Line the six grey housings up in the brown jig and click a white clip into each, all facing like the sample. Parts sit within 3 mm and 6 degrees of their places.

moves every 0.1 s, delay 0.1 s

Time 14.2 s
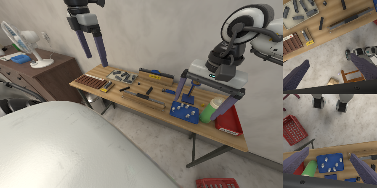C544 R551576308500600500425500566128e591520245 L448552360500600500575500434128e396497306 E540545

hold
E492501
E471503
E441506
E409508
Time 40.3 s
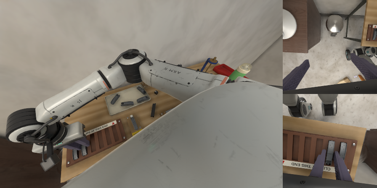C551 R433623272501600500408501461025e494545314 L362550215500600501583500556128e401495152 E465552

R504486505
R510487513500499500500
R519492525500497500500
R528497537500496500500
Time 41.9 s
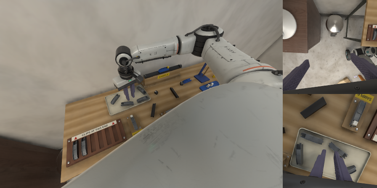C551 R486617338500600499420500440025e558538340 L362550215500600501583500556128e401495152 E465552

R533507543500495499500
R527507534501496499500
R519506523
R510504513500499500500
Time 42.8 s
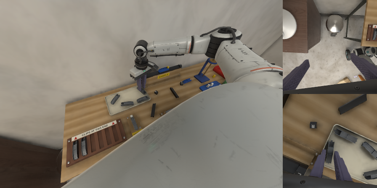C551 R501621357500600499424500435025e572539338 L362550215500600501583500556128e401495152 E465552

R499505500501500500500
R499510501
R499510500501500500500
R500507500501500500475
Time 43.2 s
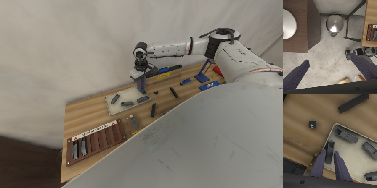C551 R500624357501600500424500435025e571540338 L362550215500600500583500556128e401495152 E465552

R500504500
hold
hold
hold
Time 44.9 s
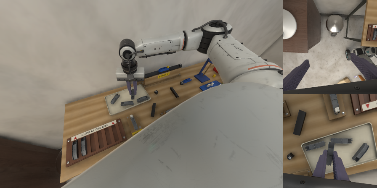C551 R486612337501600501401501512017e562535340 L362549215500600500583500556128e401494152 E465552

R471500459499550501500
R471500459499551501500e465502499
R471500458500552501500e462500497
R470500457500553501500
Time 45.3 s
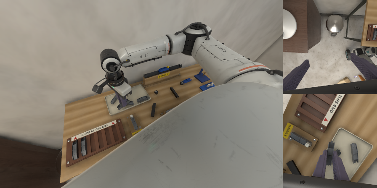C551 R473613319501600500436500577017e547537340 L362550215500600500583500556128e401494152 E465552

R470500457500553501500
R470500458500552500500
R470501458500552501500
R470502457500553501500
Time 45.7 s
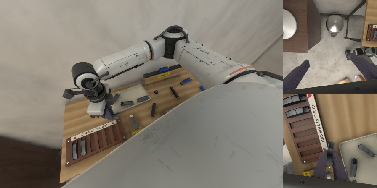C551 R460612300501600501509499600017e528538336 L362549215500600500583500556128e401494152 E465552

R470503458500553501500
R471505460500550501500
R474507463500546501500
R480507471500536501500
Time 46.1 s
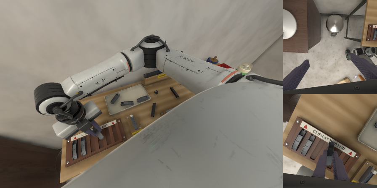C551 R447614282501600501576499565017e509541327 L362549215500600500583500556128e401494152 E465552

R487506481500524501500
R493503491500512501500
hold
R500500500499501500500
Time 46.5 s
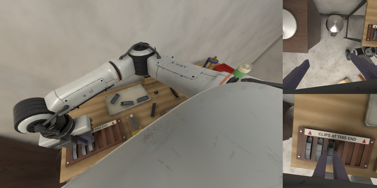C551 R442616275500600501592500539017e501544321 L362549215500600500583500556128e401494152 E465552

hold
R500500500500500500500
R500505500
R501512500500500500500
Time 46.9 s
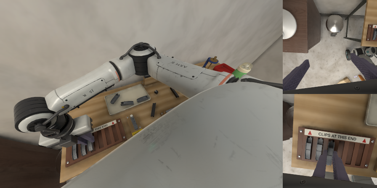C551 R442616275500600500592500539017e501544321 L362549215500600501583500556128e401494152 E465552

R501515500
R500512501
R499507501
R500503500
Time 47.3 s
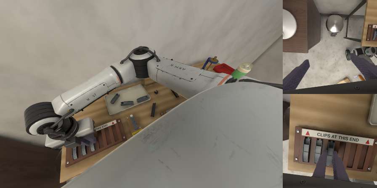C551 R442622275500600500592500539017e502546321 L362549215500600501583500556128e401494152 E465552

hold
hold
R500501500500500500510
R500501500500500500508
hold
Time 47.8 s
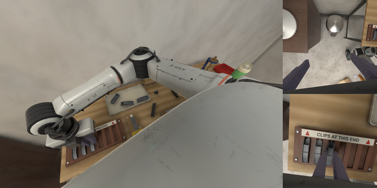C551 R442622275500600500592500539017e502547321 L362549215500600501583500556128e401494152 E465552

hold
hold
R500497500
R500492500
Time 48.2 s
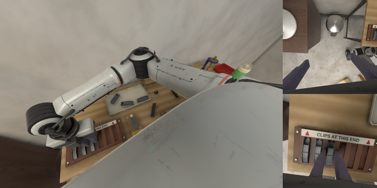C551 R442622275500600500592500539025e502547321 L362549215500600501583500556128e401494152 E465552

R501488503500501500500
R502486507500503500500
R505488519500508500500
R508493533500513500500
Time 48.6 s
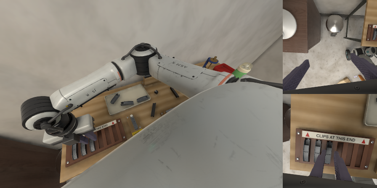C551 R443617278500600500594500535025e503545322 L362549215500600501583500556128e401494152 E465552

R512497546500517500500
R514499554500520500500
R515500557500522500500
R515500558500523499500
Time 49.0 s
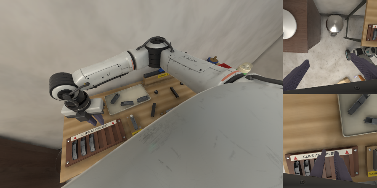C551 R448616298500600500600500508025e514543330 L362549215500600501583500556128e401494152 E465552

R515502558500523499500
R515504558501522500500
R514506556501521500500
R513507552501520500500
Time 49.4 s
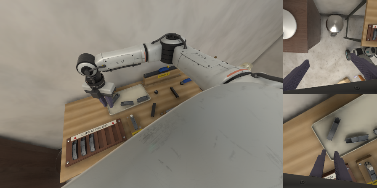C551 R455617324500600500597500474025e528543336 L362549215500600501583500556128e401494152 E465552

R510507539500515500500
R507506525500510500500
R503503513501505500500
hold
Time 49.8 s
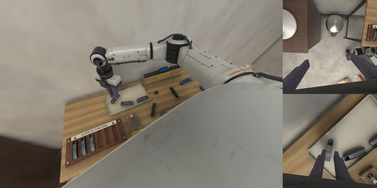C551 R459619339500600499589500455025e534544337 L362549215500600501583500556128e401494152 E465552

hold
hold
R499503500
R498506500
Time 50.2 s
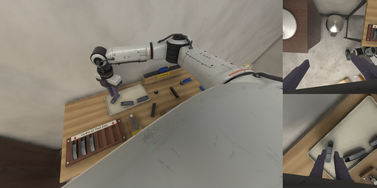C551 R459619339500600500589500455025e534544338 L362549215500600501583500556128e401494152 E465552

R498510500
R499511499500500500475
R500508499
hold
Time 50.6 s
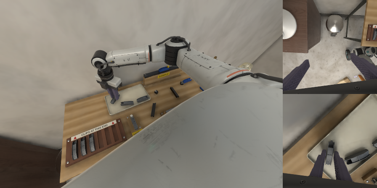C551 R458624339500600500589500455023e533546337 L362549215500600500583500556128e401494152 E465552

hold
R500499500
R500493500
R500486500
R500479496500499500500
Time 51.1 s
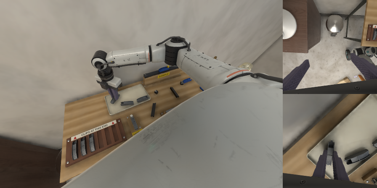C551 R458623339500600500589500455017e533546337 L362549215500600500583500556128e401494152 E465552

R499477490500496500500
R497483479500491500500e495488500
R496492465500486499500
R494497454500481499500
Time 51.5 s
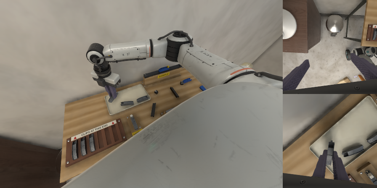C551 R458614334500600500592500461017e533542338 L362549215500600500583500556128e401494152 E465552

R493499447499478500500
R493500445499478500500
R493501445499478500500
R493502445499477500500
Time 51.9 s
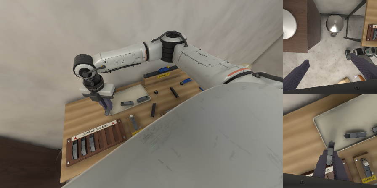C551 R455614313500600501600500491017e526542336 L362550215500600500583500556128e401494152 E465552

R493503445500477500500
R494504448500479500500
R494504454499482500500
R496504467499487500500
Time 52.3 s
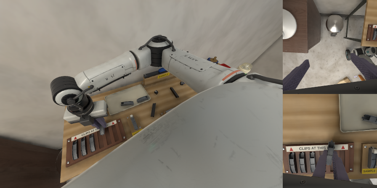C551 R452615289500600501597500525017e514543330 L362550215500600500583500556128e401494152 E465552

R497503480500492500500
R499502491500496500500
hold
R500500500
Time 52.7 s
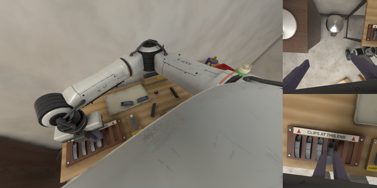C551 R450616279500600501592499539017e508544326 L362550215500600500583500556128e401494152 E465552

hold
R500501500
R499507500499500500500
R499514500
R500514500
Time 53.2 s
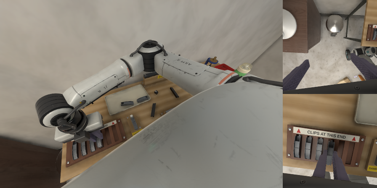C551 R450618279500600500592500539017e508545326 L362550215500600501583500556128e401494152 E465552

R500511500
R500506500
hold
hold
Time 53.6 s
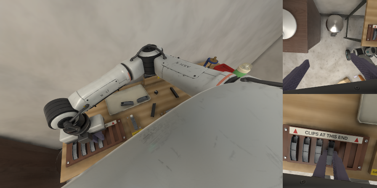C551 R450622279500600500592500539017e508547326 L362550215500600501583500556128e401494152 E465552

R500501500500500500510
R500501500500500500508
hold
hold
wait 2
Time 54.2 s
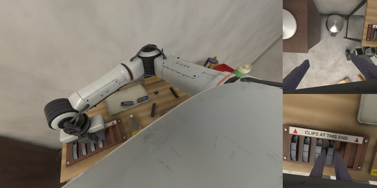C551 R450623279500600500592500539025e508547326 L362550215500600501583500556128e401494152 E465552

R500497500
R500493500
R501489502500499500500
R503486506500496500500
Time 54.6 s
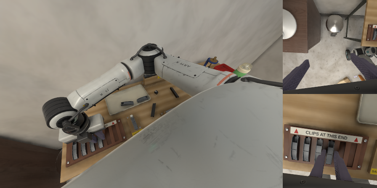C551 R450621279500600500592500539025e508547326 L362550215500600501583500556128e401494152 E465552

R509488516500488500500
R516492530500478500500
R523497543500469500500
R528499553500463500500
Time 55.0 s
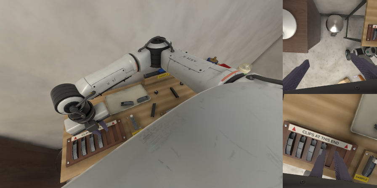C551 R455616288500600500580500560025e515543330 L362550215500600501583500556128e401494152 E465552

R530501557500459500500
R531504558500458500500
R530506556500459500500
R528507553500461500500
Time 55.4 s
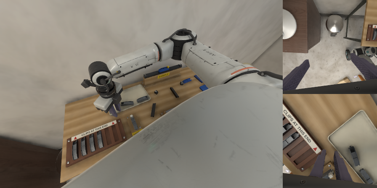C551 R469617313499600499532501595025e537541339 L362550215500600501583500556128e401494152 E465552

R523507543501469500500
R515507528501479500500
R507504515501488499500
R503502506500495499500
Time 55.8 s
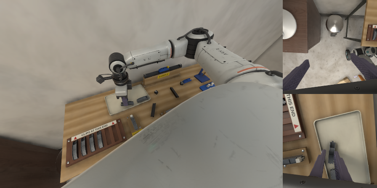C551 R477620329499600499492501600025e551541340 L362550215500600501583500556128e401494152 E465552

hold
hold
hold
hold
R499505499501500500500
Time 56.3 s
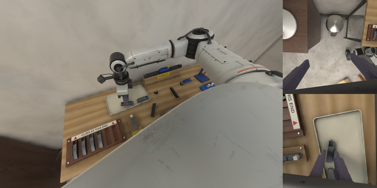C551 R478620330500600499489501599025e552541340 L362550215500600501583500556128e401494152 E465552

R499510499
R500510500
R500507501500500500475
hold
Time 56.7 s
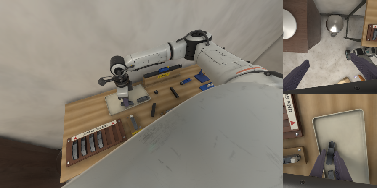C551 R478624330500600500489500599025e551542340 L362550215500600500583500556128e401494152 E465552

R500501500
hold
R500499500
R500492500
R500483500e501489501
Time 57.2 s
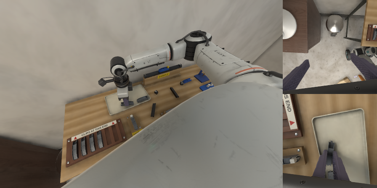C551 R478624330500600500489500599017e551542340 L362550215500600501583500556128e401494152 E465552

R499477498500502500500e500487501
R498475494500504500500e499486501
R494481483500512500500e492491500
R489490471500522499500
